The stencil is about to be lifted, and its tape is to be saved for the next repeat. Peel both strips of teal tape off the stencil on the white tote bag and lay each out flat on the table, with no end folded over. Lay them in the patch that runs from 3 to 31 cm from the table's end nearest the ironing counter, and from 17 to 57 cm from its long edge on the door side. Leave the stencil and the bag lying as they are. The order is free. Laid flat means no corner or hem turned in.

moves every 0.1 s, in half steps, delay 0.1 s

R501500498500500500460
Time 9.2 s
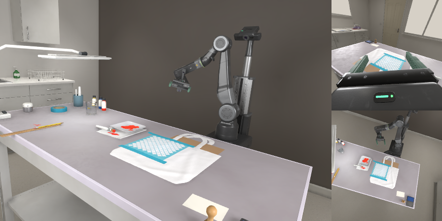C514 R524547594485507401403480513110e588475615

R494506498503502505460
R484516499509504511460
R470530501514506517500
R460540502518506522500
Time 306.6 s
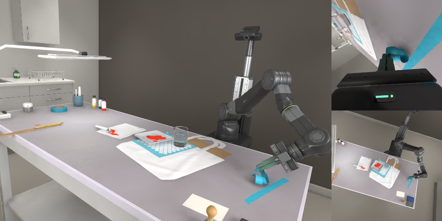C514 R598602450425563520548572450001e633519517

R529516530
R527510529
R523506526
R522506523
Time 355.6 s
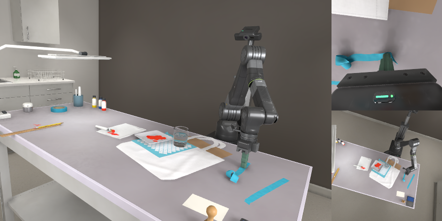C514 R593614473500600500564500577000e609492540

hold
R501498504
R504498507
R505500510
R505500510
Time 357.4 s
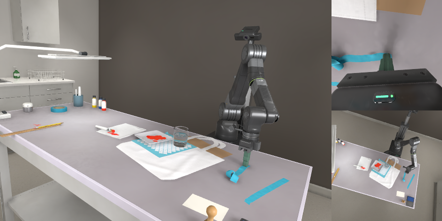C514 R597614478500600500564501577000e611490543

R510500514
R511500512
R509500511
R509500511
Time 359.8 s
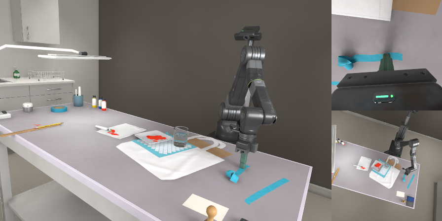C514 R592614472500600500564500577000e609493539

R499498502500500500500
hold
hold
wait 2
R495500496
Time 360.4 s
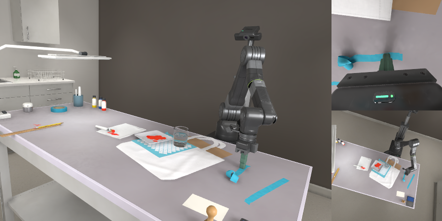C514 R592614472500600500564500577000e609493539

R489500488
R486498483
R484500483
R484500485
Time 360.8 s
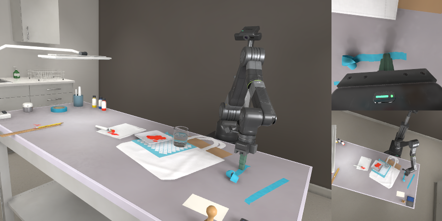C514 R589614469500600500564500577000e608494537

R484500485
R484500483
R486500483
R484500483
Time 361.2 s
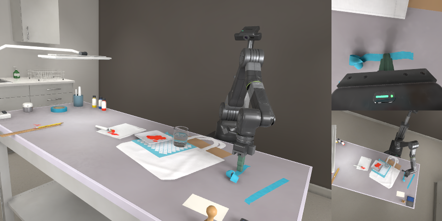C514 R586614465500600500564500577000e606497534

R484500485
R482500484
R482500484
R484500485
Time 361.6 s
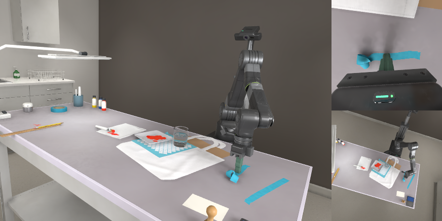C514 R582614461500600500564500577000e604499532

R485500487
R490500493
hold
hold
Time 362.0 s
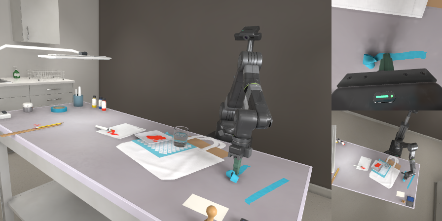C514 R580614459500600500564500577000e603500530

hold
R498500499
R495500496
R494500494
R492500493
R492500493
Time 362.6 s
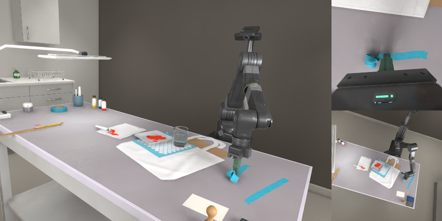C514 R580614458500600500564500577000e602501529

R492500493
R495500494
R497500497
hold
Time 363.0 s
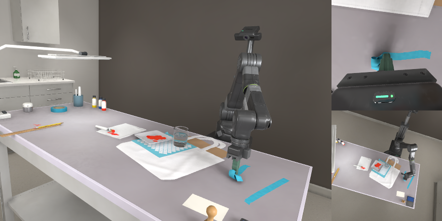C514 R578614456500600500564500577000e602502528

hold
hold
hold
hold
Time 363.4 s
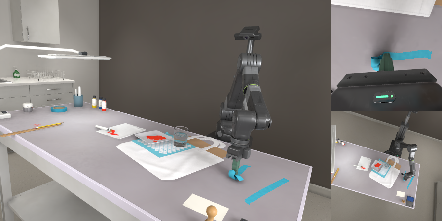C514 R578614456500600500564500577000e602502528

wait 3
R503494509
R508490515
R511486520
R510486522
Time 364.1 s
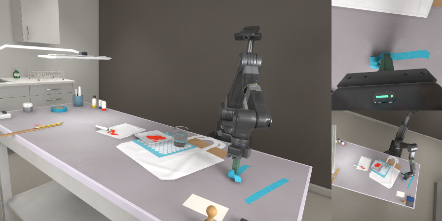C514 R579613457500600500564500577000e602501530

R506482521
R504478520
R497466516
R488452511
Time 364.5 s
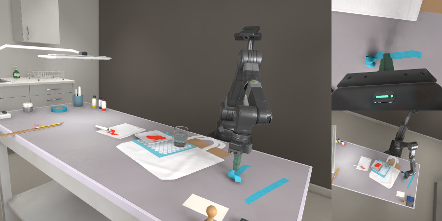C514 R581609461500600500564500577000e603496535

R482448503495502494500
R481452494489506488500
R483468488482508482500
R486482483479510479500
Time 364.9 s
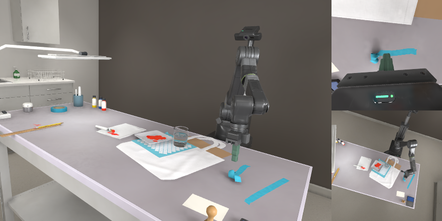C514 R577599461505600494566501575000e600493540

R487488481478512477500
R487486479476512476500
R487484481476510476500
R487486481476510476500
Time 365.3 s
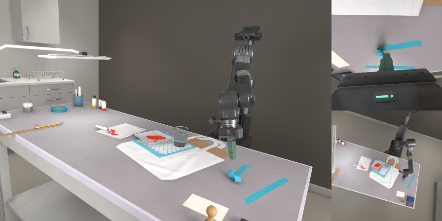C514 R574596456521595476572502569000e594491543

R487486479478510477500
R487486481479510479500
R490488486482508484500
R492490491487506488500
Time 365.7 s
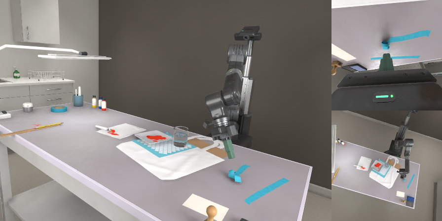C514 R572594452532587461577501564000e590491544

hold
R498498499497502497500
hold
R501498502500500500500
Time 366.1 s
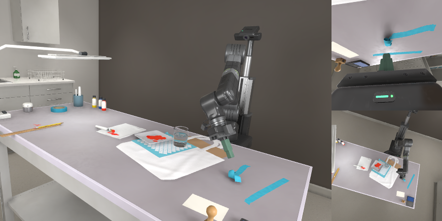C514 R571593451535582455579500562000e588491545

R501498502
R499500504500500500514
R491512510497504497500
R485526516492508493500
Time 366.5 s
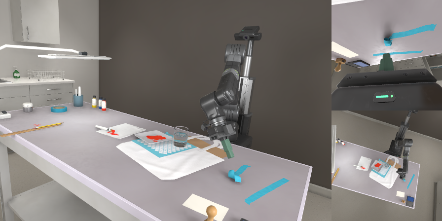C514 R571593451535582455579500562000e588492545

R481536521488510492500
R479538521488510492500
R488534511492506493500
R498528499495504496500
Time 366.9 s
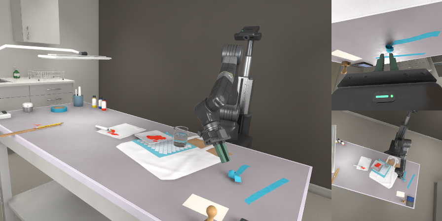C514 R566601455536576446583500556014e583493544

R507524492
R511518491
hold
R502502501
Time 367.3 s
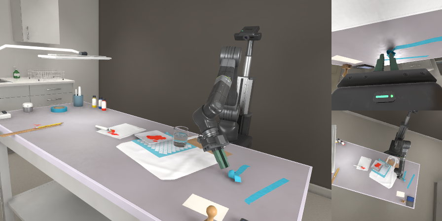C514 R568606453536575445583500555014e582495542

hold
hold
R503502497
R505508491
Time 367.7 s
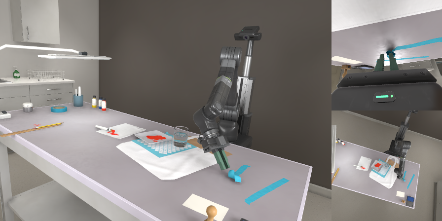C514 R568606453536575445584500555014e582496541

R506512487
R506510487
R505510489
R507510490
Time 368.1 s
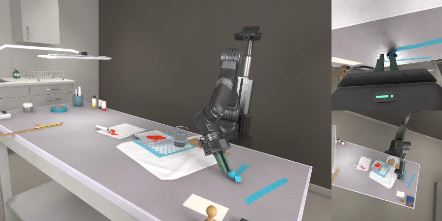C514 R569609450536575445583500555014e582498538

R509510490
R509508490
R506506495
hold
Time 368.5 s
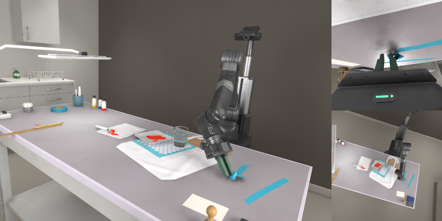C514 R570611447536575445583500555014e583499536

hold
hold
hold
hold
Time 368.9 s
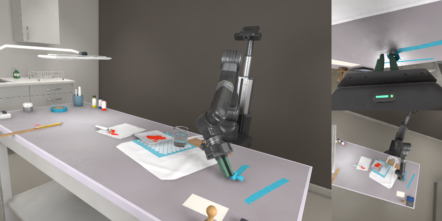C514 R570611447537575445584500555014e583499536

R500500500500500500486
hold
hold
hold
R501498502
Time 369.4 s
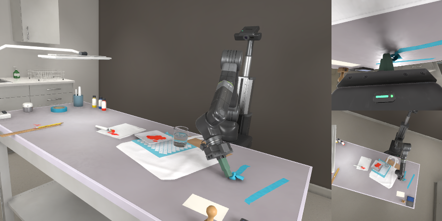C514 R570611447537575445584500555000e582499536

hold
hold
hold
hold
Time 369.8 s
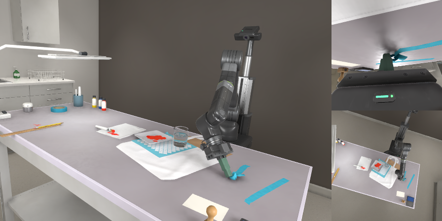C514 R570611447537575445584500555000e583499536

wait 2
R498492506
R495486511
R492484512
R492484512
